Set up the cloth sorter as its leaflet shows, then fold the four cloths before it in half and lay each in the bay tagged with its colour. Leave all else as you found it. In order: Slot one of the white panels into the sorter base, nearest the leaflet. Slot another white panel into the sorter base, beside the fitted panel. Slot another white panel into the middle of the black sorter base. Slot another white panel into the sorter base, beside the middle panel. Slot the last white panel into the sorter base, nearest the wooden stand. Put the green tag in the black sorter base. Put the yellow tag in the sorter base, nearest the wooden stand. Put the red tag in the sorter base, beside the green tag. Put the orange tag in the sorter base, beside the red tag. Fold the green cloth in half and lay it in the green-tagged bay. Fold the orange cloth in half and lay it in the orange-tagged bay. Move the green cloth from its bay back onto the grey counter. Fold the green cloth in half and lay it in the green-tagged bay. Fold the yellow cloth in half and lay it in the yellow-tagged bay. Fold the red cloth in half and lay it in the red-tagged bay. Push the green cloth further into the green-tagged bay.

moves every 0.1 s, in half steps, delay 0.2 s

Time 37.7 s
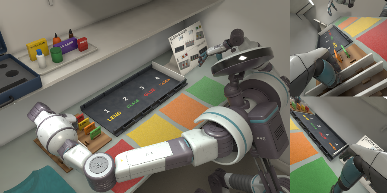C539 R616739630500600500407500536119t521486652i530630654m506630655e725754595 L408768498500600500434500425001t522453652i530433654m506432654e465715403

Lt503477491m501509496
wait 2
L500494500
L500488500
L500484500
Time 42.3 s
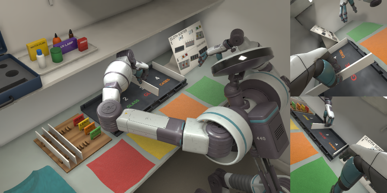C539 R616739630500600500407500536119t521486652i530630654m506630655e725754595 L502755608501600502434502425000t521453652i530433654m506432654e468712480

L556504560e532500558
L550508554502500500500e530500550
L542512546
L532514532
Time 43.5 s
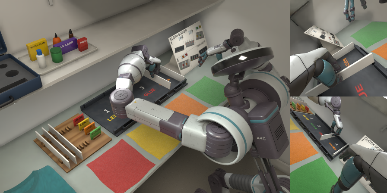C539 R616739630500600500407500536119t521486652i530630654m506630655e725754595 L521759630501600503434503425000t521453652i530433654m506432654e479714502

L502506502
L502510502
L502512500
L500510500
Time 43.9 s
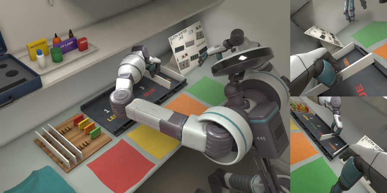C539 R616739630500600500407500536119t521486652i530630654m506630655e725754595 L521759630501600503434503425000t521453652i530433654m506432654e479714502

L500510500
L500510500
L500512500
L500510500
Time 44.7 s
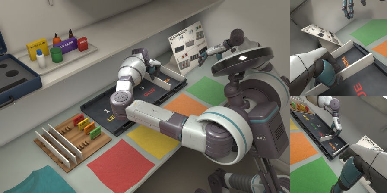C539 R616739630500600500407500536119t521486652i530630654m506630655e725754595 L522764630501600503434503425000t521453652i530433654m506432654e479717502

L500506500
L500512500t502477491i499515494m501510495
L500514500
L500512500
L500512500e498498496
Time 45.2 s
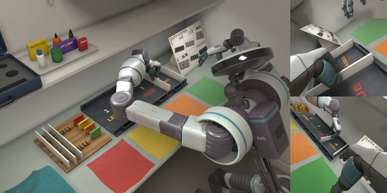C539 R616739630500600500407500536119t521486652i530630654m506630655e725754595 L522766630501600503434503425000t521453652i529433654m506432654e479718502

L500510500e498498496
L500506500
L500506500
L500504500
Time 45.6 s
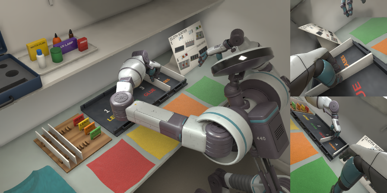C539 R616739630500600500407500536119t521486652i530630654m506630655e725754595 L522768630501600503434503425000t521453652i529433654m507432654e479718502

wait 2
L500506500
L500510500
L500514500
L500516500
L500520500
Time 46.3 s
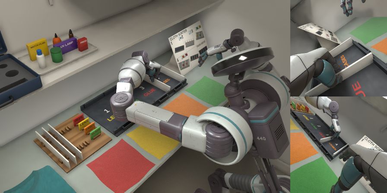C539 R616739630500600500407500536119t521486652i530630654m506630655e725754595 L522768630501600503434503425000t521453652i529433654m507433654e479719502

L500522500
L500522500
Lt503477491m500508496
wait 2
L500516500
L500508500
L500504500
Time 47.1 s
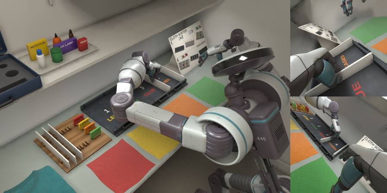C539 R616739629500600500407500536119t521486652i530630654m506630655e725754595 L522769630501600504434504425000t521453652i528433654m506432654e479719502

L500500500
L500496500
L500492500
hold
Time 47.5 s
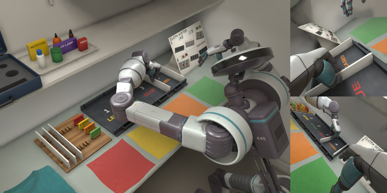C539 R616739630500600500407500536119t521486652i530630654m506630655e725754595 L522768630501600503434503425000t521453652i528433654m506432654e479719502

hold
hold
L500504500
L500506500
L500506500
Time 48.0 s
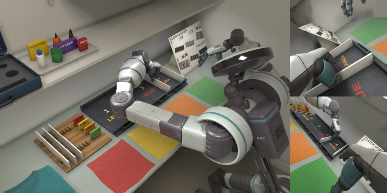C539 R616739630500600500407500536119t521486652i530630654m506630655e725754595 L522768630501600503434503425000t521453652i528433654m506432654e479719502

L500504500
L500504500
hold
hold
Lt502488496i500508497m500504498
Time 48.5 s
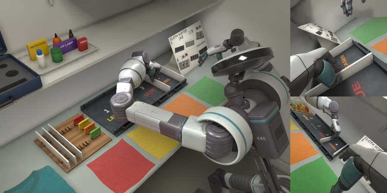C539 R616739630500600500407500536119t521486652i530630654m506630655e725754595 L522768630501600503434503425000t521453652i528433654m506432654e479719502

Lt499500500i500501500m500501500
L500502500t500501500i500499500m500499500
hold
Lt500500499i500499500m500499500
Li500499500m500499500
Lt500504500i500495500m500495500
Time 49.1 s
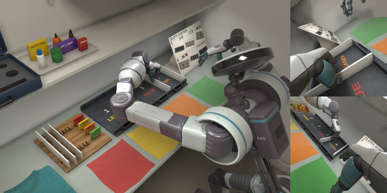C539 R616739630500600500407500536119t521486652i530630654m506630655e725754595 L522768630501600503434503425004t520455653i528431655m506431655e479719502

Lt500504500
hold
Li500497500m500498500
Lt501500501i501498500
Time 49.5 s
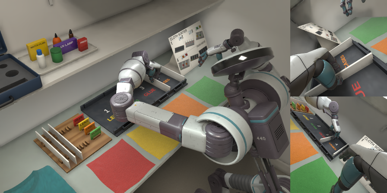C539 R616739630500600500407500536119t521486652i530630654m506630655e725754595 L522769630501600503434503425012t520459652i529427655m506426654e479719502

Li501499500m500499500
hold
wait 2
L500494500
L500486500
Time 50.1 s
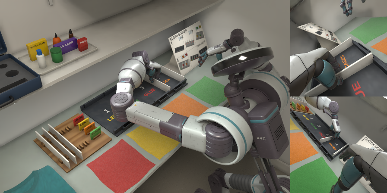C539 R616739630500600500407500536119t521486652i530630654m506630655e725754595 L522769630501600503434503425014t521459653i530425655m506425655e479719502

L500482500e498484500
L498478500
L494464494
L484454482
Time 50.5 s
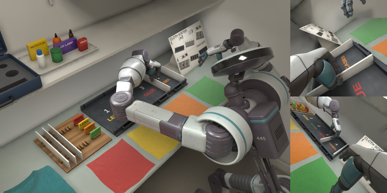C539 R616739630500600500407500536119t521486652i530630654m506630655e725754595 L522766630501600503434503425014t521459653i530425655m506425655e479718502

L462464458
L442484436e460492434
L430498424e456498422
L429500422e460502422
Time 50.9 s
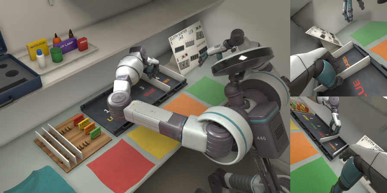C539 R616739630500600500407500536119t521486652i530630654m506630655e725754595 L516758624501600503434503425014t521459653i530425655m506425655e476714497

L431502422498500500500e465506420
L430500424e468504422
L430500424e472502424
L430500424e476502424
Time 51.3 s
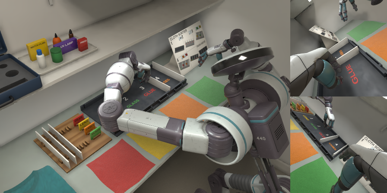C539 R616739630500600500407500536119t521486652i530630654m506630655e725754595 L502758607501600504434503425014t521459653i530425655m506425655e468714480

L430500424e480504426
L431502422496500500500e482502426
L430502424e484498426
L428500424e488502428
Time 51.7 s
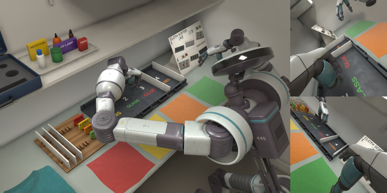C539 R616739630500600500407500536119t521486652i530630654m506630655e725754595 L488758591501600504434503425014t521459653i530425655m506425655e463715463

L430498424e490500430
L430500424e492496434
L430502424e494496436
L430500424
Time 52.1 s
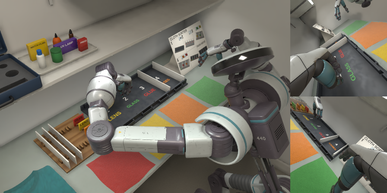C539 R616739630500600500407500536119t521486652i530630654m506630655e725754595 L473758574501600503434502425014t521459653i530425655m506425655e460715447

L430500424498500500500
L430500424
L430500424e502492444
L430500424e502488448
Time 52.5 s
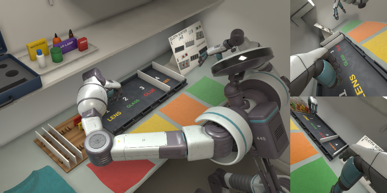C539 R616739630500600500407500536119t521486652i530630654m506630655e725754595 L459758557501600503434502425014t521459653i530425655m506425655e460716432

L430498426498500502500e504492450
L432502424e504496456
L428500424e504494460
L428500424498500500500e506494460
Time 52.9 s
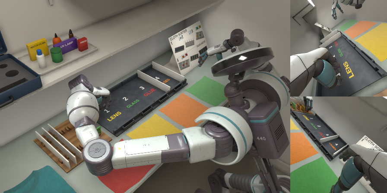C539 R616739630500600500407500536119t521486652i530630654m506630655e725754595 L445758541500600502434502425014t521459653i530425655m506425655e461715420

L430500424e506496464
L432500424e506494466
L432500424
L430500424
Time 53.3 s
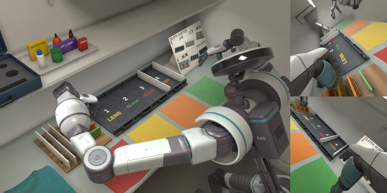C539 R616739630500600500407500536119t521486652i530630654m506630655e725754595 L430758524500600502434502425014t521459653i530425655m506425655e463714411

L430500424496500502500
L430500424e504494484
L430500426e502490490
L432502428e502490492
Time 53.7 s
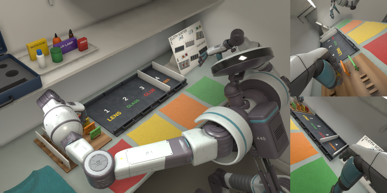C539 R616739630500600500407500536119t521486652i530630654m506630655e725754595 L416758507500600501434501425014t521459653i530425655m506425655e464713405

L444514440
L458528456
L478536478
L492536494
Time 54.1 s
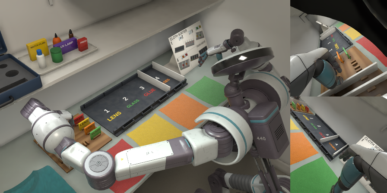C539 R616739630500600500407500536119t521486652i530630654m506630655e725754595 L403760492500600501434501425014t521459653i530425655m506425655e465712403

L500528500
L500518500
L500514500
L500512500
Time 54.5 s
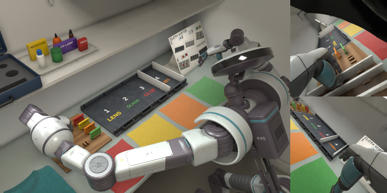C539 R616739630500600500407500536119t521486652i530630654m506630655e725754595 L401766491500600500434500425014t521459653i530425655m506425655e465715403

L500508500
hold
hold
hold
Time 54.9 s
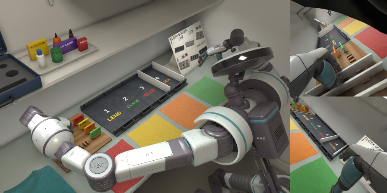C539 R616739630500600500407500536119t521486652i530630654m506630655e725754595 L401768490500600500434500425014t521459653i530425655m506425655e465715403

Lt500497500i500504500m500504500
Lt500495500i500505500m500505500
Li500505500m500505500
Lt500495500i500506500m500505500
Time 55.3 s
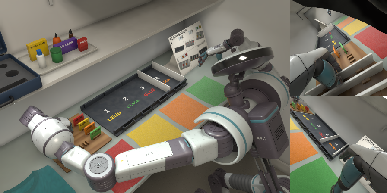C539 R616739630500600500407500536119t521486652i530630654m506630655e725754595 L401768490500600500434500425011t521458653i530427655m506427655e465715403

Lt500496500i500505500m500505500
Lt500499500i500502500m500501500
Lt501490496i500506497m500503498
Lt502480492i500511494m500505496
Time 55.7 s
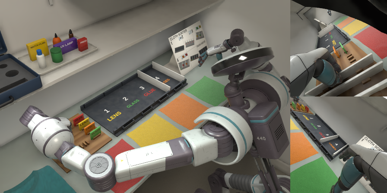C539 R616739630500600500407500536119t521486652i530630654m506630655e725754595 L401768491500600500434500425003t521455654i530432655m506431655e465715403

Lt503474489i500516492m501508495
Lt503476490i499516493
Lt503477491
hold
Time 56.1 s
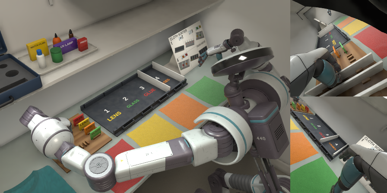C539 R616739630500600500407500536119t521486652i530630654m506630655e725754595 L401768490500600500434500425000t522452652i531432654m506431654e465715403

hold
L500494500
L500488500
L502484500
L502480500
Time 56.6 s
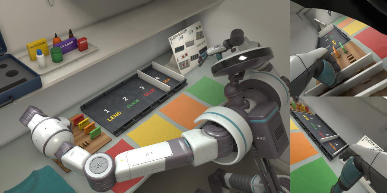C539 R616739630500600500407500536119t521486652i530630654m506630655e725754595 L401768491500600500434500425000t521452652i529432654m507431654e465715403

L500462500
L500444502e498476502
L506432508e498472502
L516430516e498476504
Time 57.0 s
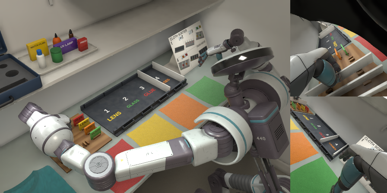C539 R616739630500600500407500536119t521486652i530630654m506630655e725754595 L401761491500600500434500425000t521452652i529432654m507431654e465714403

L534456536e498486504
L550484554
L560502564
L560500566
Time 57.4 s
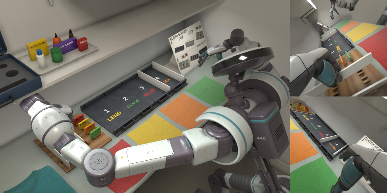C539 R616739630500600500407500536119t521486652i530630654m506630655e725754595 L406750496499600500434500425000t521452652i529432654m507431654e464709404

L560500566
L560500566e496502518
L560500566e496500520
L560500566e496498520
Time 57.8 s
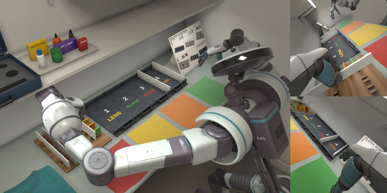C539 R616739630500600500407500536119t521486652i530630654m506630655e725754595 L419750511499600499434499425000t521452652i529432654m507431654e464711406

L560500566
L560500564
L560502564
L558504566
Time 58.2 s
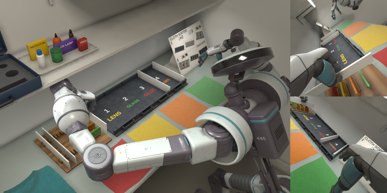C539 R616739630500600500407500536119t521486652i530630654m506630655e725754595 L431751525499600500434499425000t521452652i529432654m507431654e462711411

L558504566502500498500e496504534
L560506566e496500536
L560506564e496502538
L560506564e496504544
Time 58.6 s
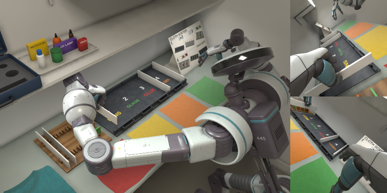C539 R616739630500600500407500536119t521486652i530630654m506630655e725754595 L443752539500600500434500425000t521452652i529432654m507431654e461712419

L558504564e498506544
L558504566504500498500e498504548
L560506566
L558506564
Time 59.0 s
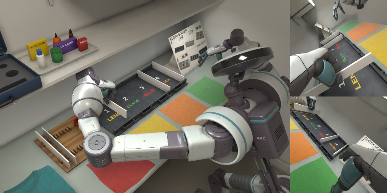C539 R616739630500600500407500536119t521486652i530630654m506630655e725754595 L455753554500600500434500425000t521452652i529432654m507431654e460713428

L558504564
L560504566e502498556
L560504566e504498556
L560504566502500498500e506502556
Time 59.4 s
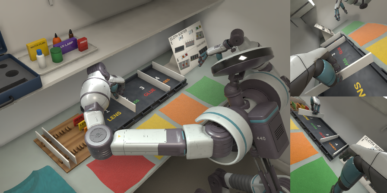C539 R616739630500600500407500536119t521486652i530630654m506630655e725754595 L467754568501600501434501425000t521452652i529432654m507431654e460714439

L558506564e508504558
L558508564502500500500e510504558
L558506566e512504560
L558506564502500500500e514504560
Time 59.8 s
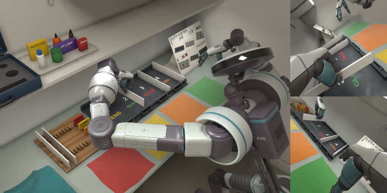C539 R616739630500600500407500536119t521486652i530630654m506630655e725754595 L479756582502600501434502425000t521452652i529432654m507431654e461714452

L552510556e514506554
L544512546e512504542
L532514534502500500500e510508532
L522510524e506502518
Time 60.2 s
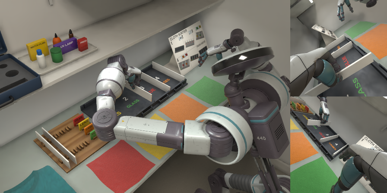C539 R616739630500600500407500536119t521486652i530630654m506630655e725754595 L491757596502600502434502425000t521452652i529432654m507431654e463715465

L512506512e504504512
Le500500500
hold
hold
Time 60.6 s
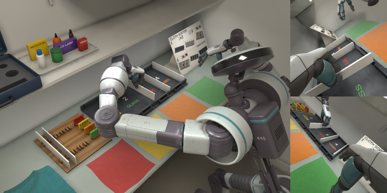C539 R616739630500600500407500536119t521486652i530630654m506630655e725754595 L494759600502600502434503425000t521452652i529432654m507431654e465716471

L502504500
L502508500500502500500
L502510500
L500510500
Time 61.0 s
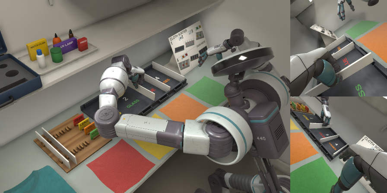C539 R616739630500600500407500536119t521486652i530630654m506630655e725754595 L495760600502600503434503425000t521452652i529432654m507431654e465716470

L500512498
L500512498
L500512500
L500510500
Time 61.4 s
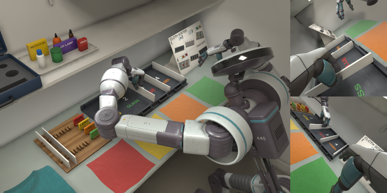C539 R616739630500600500407500536119t521486652i530630654m506630655e725754595 L495763600502600502433503426000t521452652i529432654m507431654e465717470

hold
hold
hold
L500506500
L500512502
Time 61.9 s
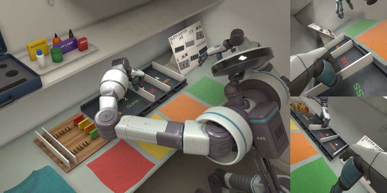C539 R616739630500600500407500536119t521486652i530630654m506630655e725754595 L495764600502600503433503426000t521452652i529432654m507431654e465718470

L500514502
L500512500
L500512500
L500510500
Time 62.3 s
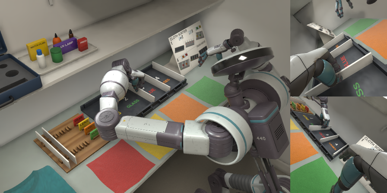C539 R616739630500600500407500536119t521486652i530630654m506630655e725754595 L495767600502600503433503426000t521452652i529432654m507431654e465719470

L500508500
L500506500
hold
hold
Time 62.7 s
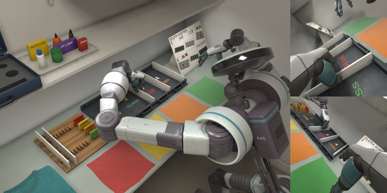C539 R616739630500600500407500536119t521486652i530630654m506630655e725754595 L495769600502600503433503426000t521452652i529432654m507431654e465721470

L500506500
L500510500
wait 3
L500506500t501488496i500508497m500504498
L500504500t500499500i500501500m500501500
L500502500t500501500i500499500m500499500
hold
Lt500500499i500499500m500499500
Lt500501500i500499500m500499500
